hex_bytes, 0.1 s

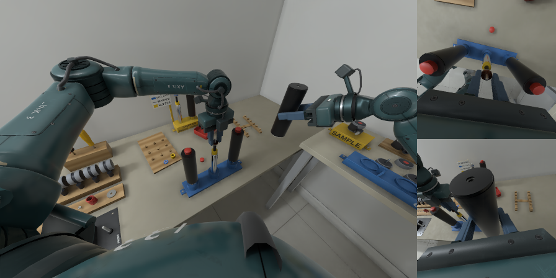R 251 244 381, -58 51 64, 74 0 67, 49. L 24 358 372, 0 100 0, 86 1 51, 24. Base. Head 15 43. Camera 602, 0 69 73, 100 0 0

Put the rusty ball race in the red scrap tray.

800800800800800800A5E8018017EE800800800FFF800800800800800
